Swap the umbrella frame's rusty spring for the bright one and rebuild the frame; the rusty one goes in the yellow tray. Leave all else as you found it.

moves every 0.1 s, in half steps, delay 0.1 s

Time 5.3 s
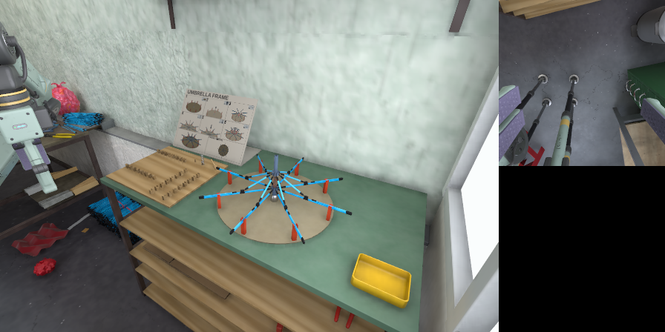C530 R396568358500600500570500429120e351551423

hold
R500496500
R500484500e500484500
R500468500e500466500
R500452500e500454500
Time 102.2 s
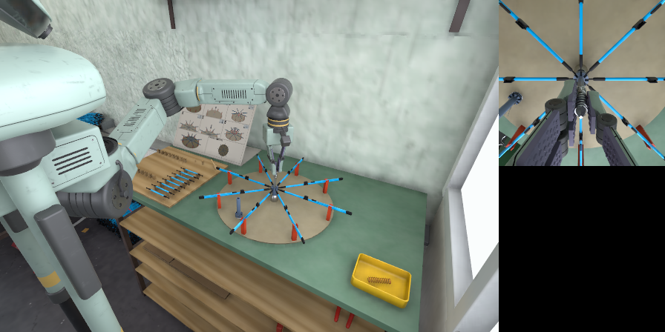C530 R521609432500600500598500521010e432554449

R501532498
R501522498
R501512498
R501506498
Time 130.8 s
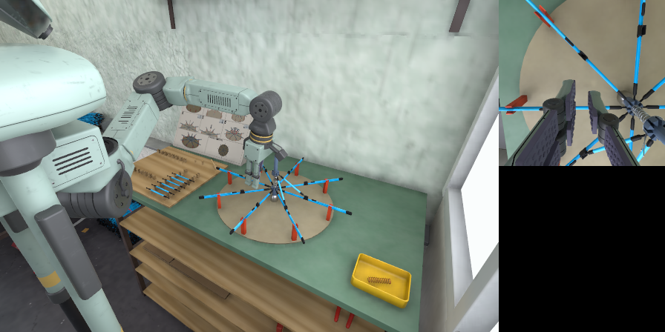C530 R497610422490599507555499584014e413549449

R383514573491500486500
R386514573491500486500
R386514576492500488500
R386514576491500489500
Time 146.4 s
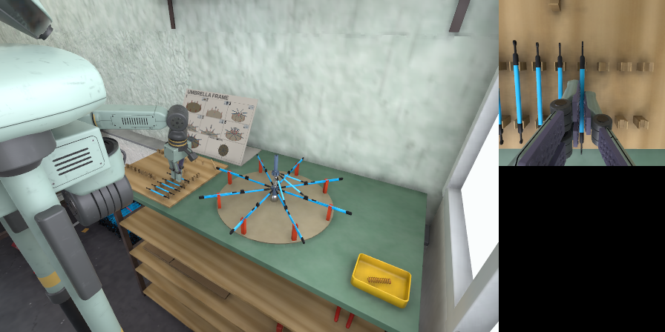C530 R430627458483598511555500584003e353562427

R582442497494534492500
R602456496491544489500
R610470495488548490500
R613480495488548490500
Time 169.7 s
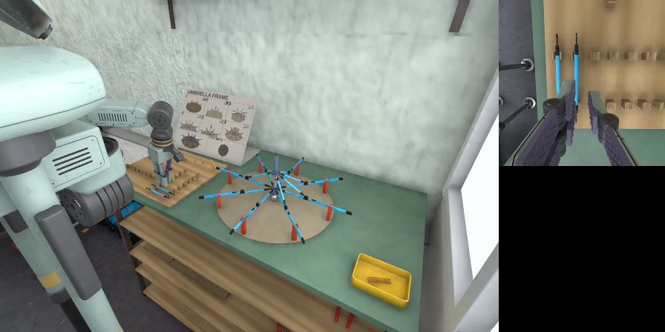C530 R422622442484598510554500584014e345555414

R489518501
R497510500
hold
hold
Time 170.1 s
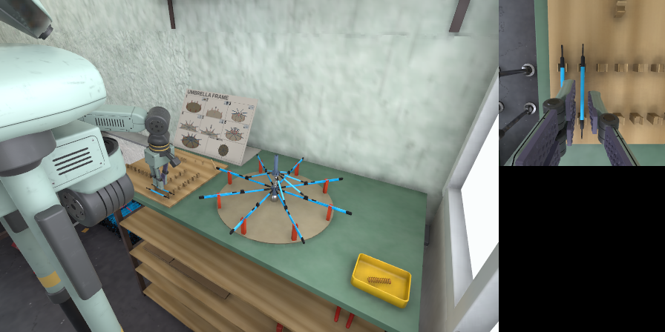C530 R419626442483598512554500584014e343556412

hold
R499512502
R497524503
R499530502
R500526500
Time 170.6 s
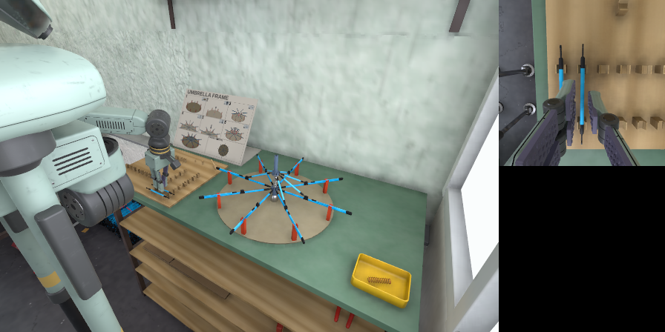C530 R419629442483598511554500584014e343557412

R500518500
R500512500500500500486
R500506500
hold
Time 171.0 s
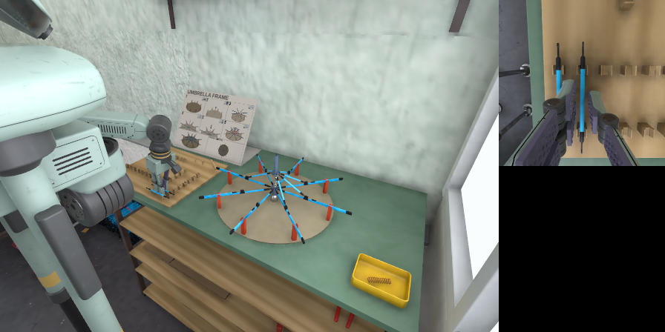C530 R419632442483598511554500584009e343559413

hold
hold
hold
hold
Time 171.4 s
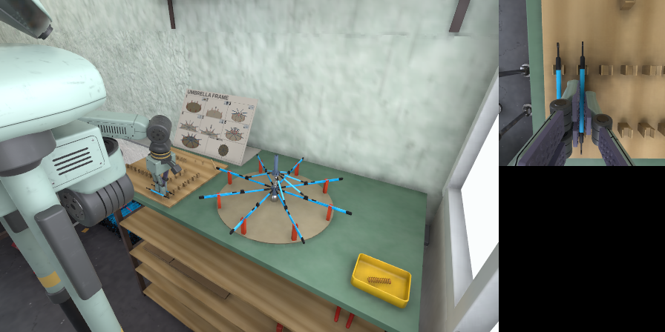C530 R419632442483598511554500584003e343559413

R500490500
R503476500
R520458496497494497500
R539448492495488493500
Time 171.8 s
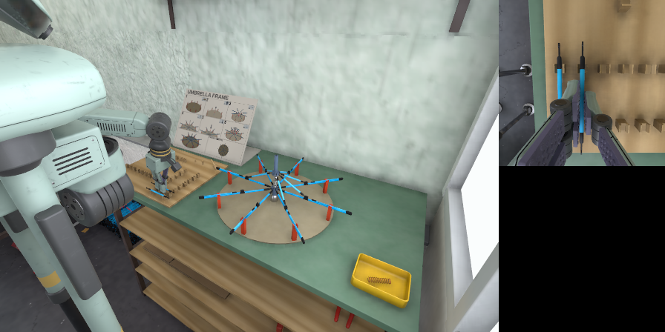C530 R420628442483598511553500585003e343557413

R570448487494480489500
R594456481492472485500
R610464477492468482500
R617468475491466479500
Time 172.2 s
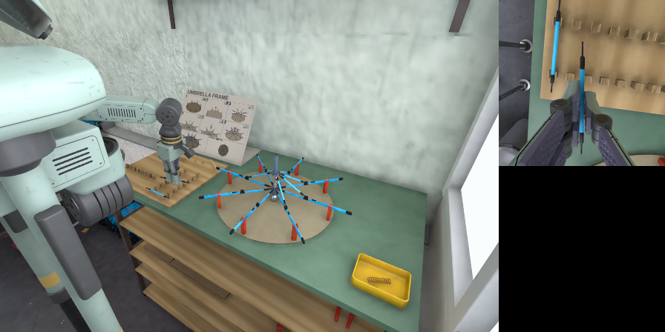C530 R438618438491600504536500593003e354552424

R617472475493466478500e565494556
R620472475494466476500e568516562
R618474478496466478500e569512555
R618472478498466477500e571494543
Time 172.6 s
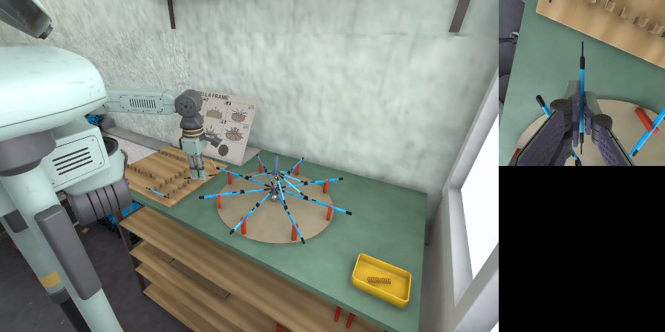C530 R459613434504600499516500599003e365552433

R619472476500466476500e575480533
R619472476500466476500e579502540
R612476481501470477500e579508537
R607480484501472480500e579496529
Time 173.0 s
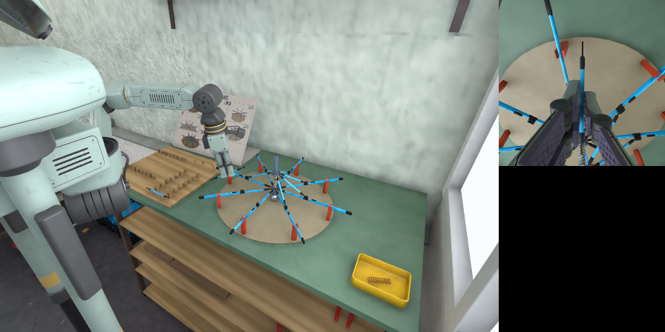C530 R483607429519598501492500600003e380550441

R589490490502480486500e569494521
R571498498502486491500e563520525
R549508505e547530522
R530510505
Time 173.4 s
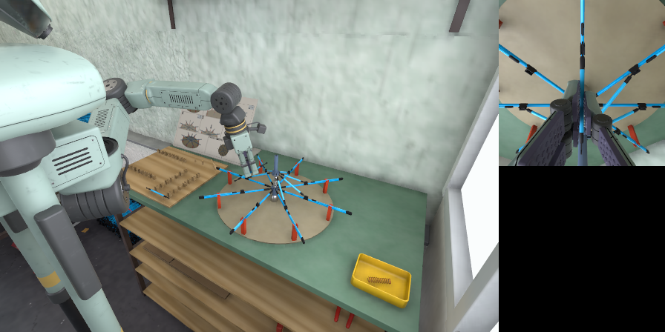C530 R502606427526596505479500598003e399553448

R513506503501500498500
hold
hold
hold
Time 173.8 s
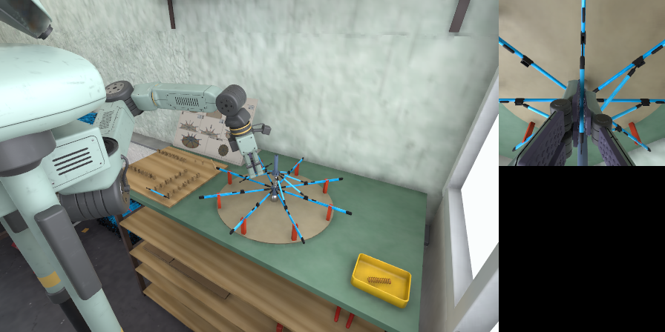C530 R503607428527596506479500598003e400553449

R503510503
R505520504
R506526502
R504526501
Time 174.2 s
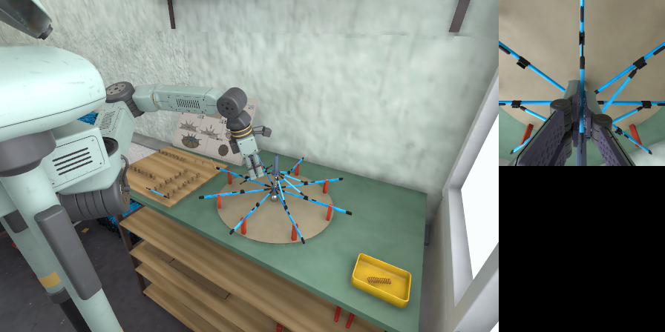C530 R504610428527596506479500598003e401555449

R503524500
R503522500
R503518500
R502516501
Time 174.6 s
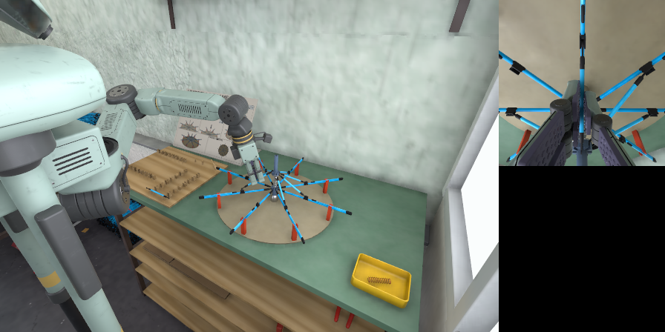C530 R505614428527596506479500598003e401557450

R502512501
R500508500
hold
hold
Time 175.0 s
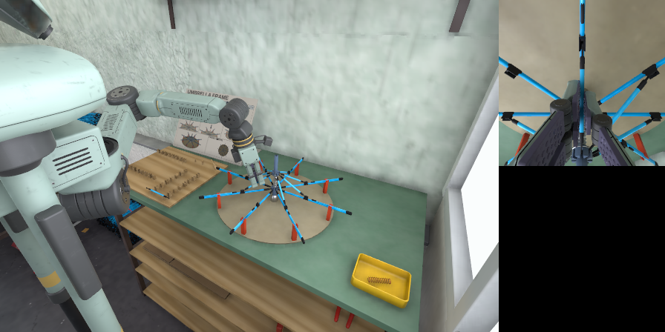C530 R505616428527596506479500598003e401557450

hold
hold
R500500500500500500510
R500500500500500500508
hold
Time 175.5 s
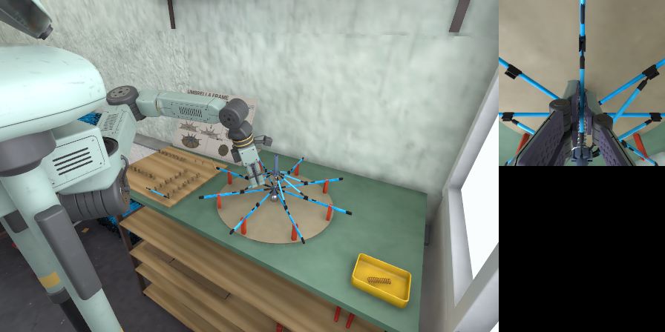C530 R505616428527596506479500598007e401557450

hold
R500496500
R500486500
R494470500
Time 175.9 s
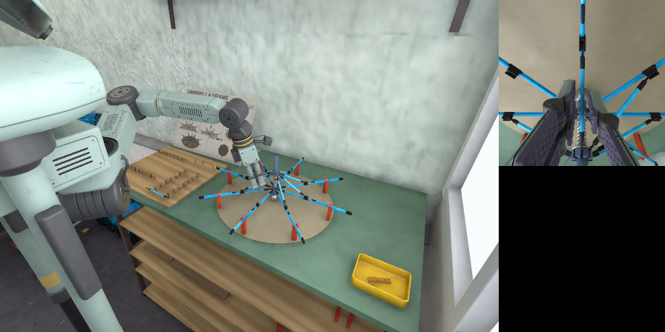C530 R505615428527596506479500598014e401557450

R486458501500502500500
R468462504500506500500
R444478504500514500500
R417498507500520503500
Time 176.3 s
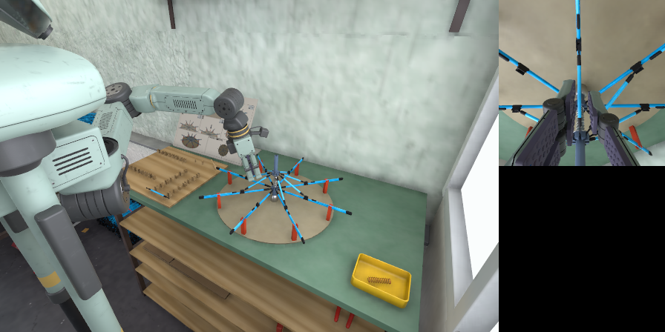C530 R498608429527596505484500599014e394555448

R399510510500526503500
R383516512499530504500
R378518513499532504500
R379520511499532504500
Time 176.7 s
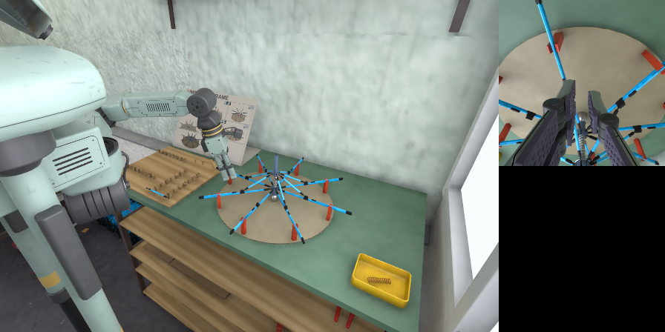C530 R479610431526597500500500600014e377562443

R376522511500532506500
R376522511500532506500
R375522513500532506500
R379522514499532504500
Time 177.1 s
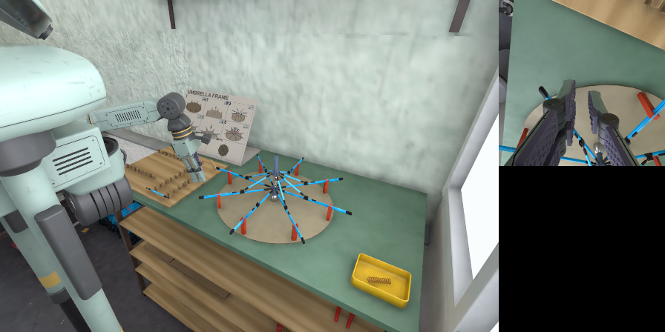C530 R454614433524597495523499597014e354574430

R378524513500532506500
R380524513502532504500
R390524511502530504500e450524411
R404526510500524506500e459500419
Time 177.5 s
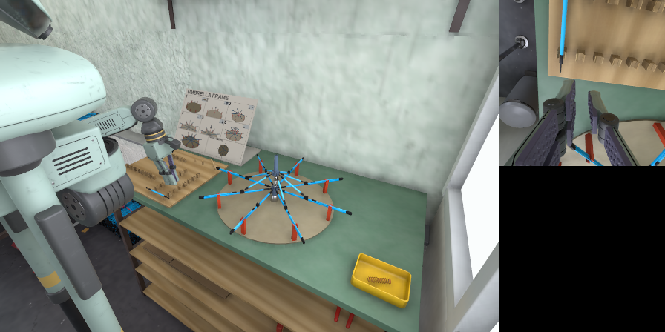C530 R427619436521597491546499589014e335587406

R425528507500518506500e470498437
R452526506500512503500e485512463
R475524505
R490514502
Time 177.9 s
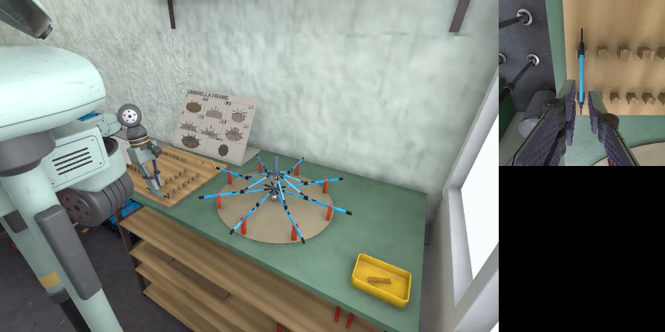C530 R416624437518598489554500584014e331588397

R498508499500502503500
hold
R500500500500500500500
hold
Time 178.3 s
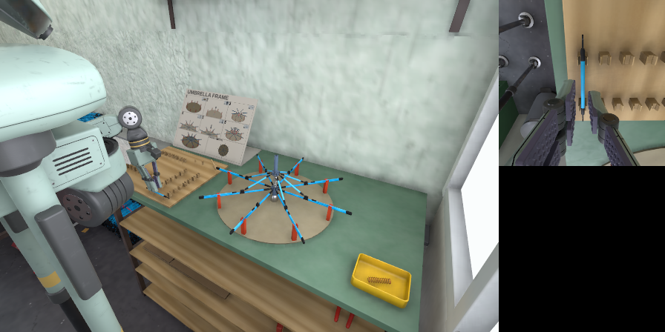C530 R415626437517598489555500584014e331589397

hold
R502512501
R500524503
R499530502
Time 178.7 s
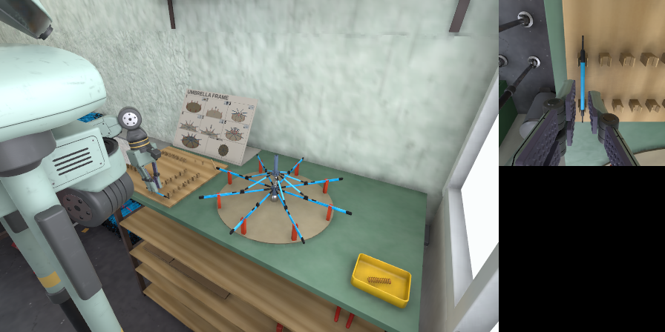C530 R415628437517598489555500584014e331590396

R500526500
R500520500
R500514500500500500486
hold
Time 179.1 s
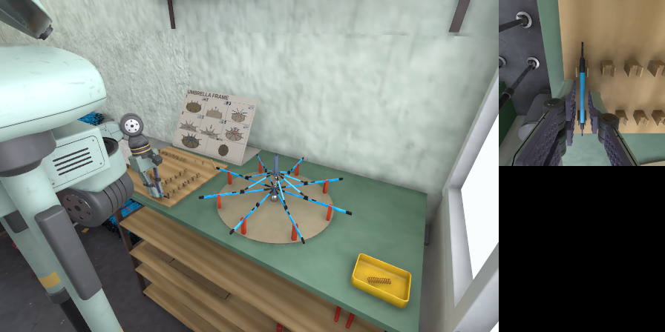C530 R415632437518598489555500584014e331592395

hold
hold
hold
hold
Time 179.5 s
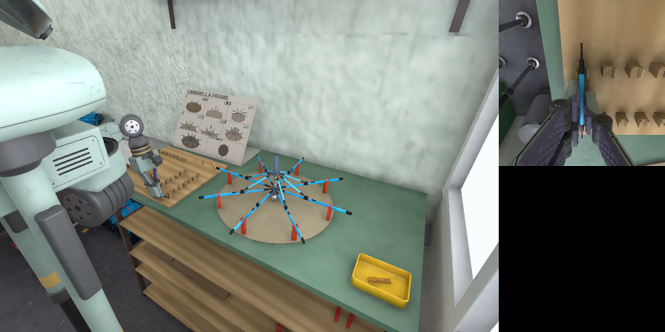C530 R415632437518598489555500584004e331593395

R500498500
R500488500
R504476498
R518458494503508503500
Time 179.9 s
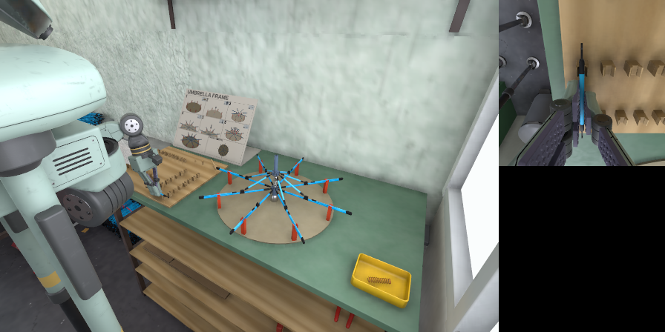C530 R415631437517598489555500584003e331592395

R539448489503520505500
R567450481506534508500
R588456475508544509500e555422601
R603464470511550509500e570404606
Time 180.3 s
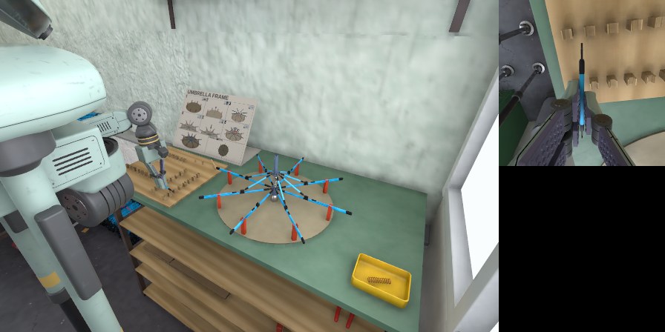C530 R428620434509599490571500570003e338580411

R604470469512552508500
R607474468513552506500
R608476470515554507500
R608476470515552505500
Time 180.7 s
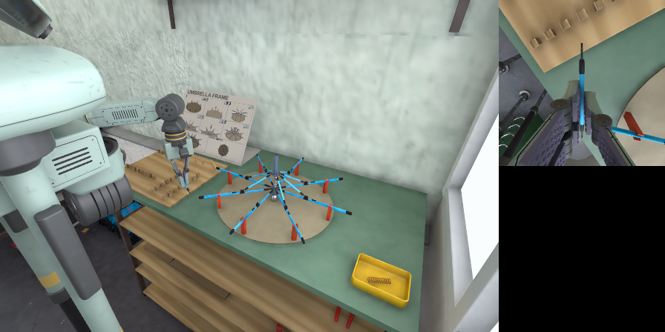C530 R446615428502600497590500544003e353567428

R608474470516554503500
R606474470516552500500
R608472470516554500500
R608474470516552500500
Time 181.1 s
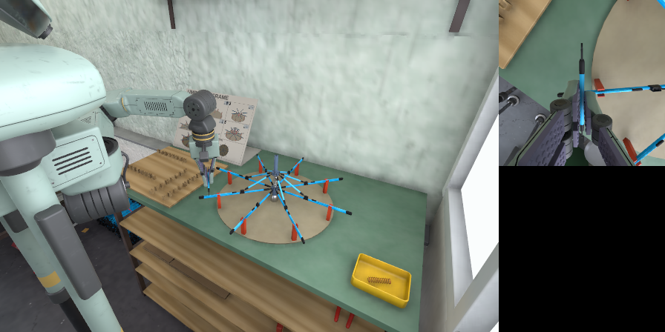C530 R471609421500600509600500502003e387555446

R607476471515552498500
R607476471515552495500e617492517
R606476473517552493500e608498509
R598482479514546493500
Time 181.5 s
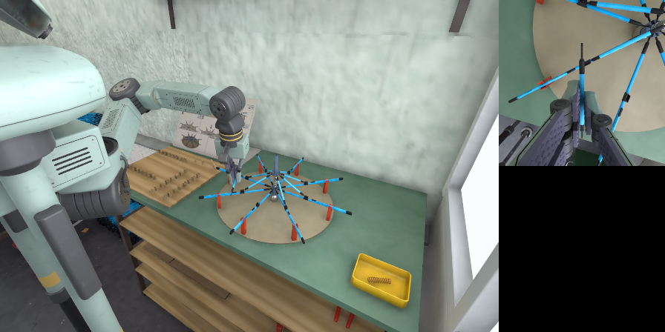C530 R491604416505598518595500470003e407552449

R588490487511540494500
R570506502508530494500
R551520515505518494500
R530522521503508497500
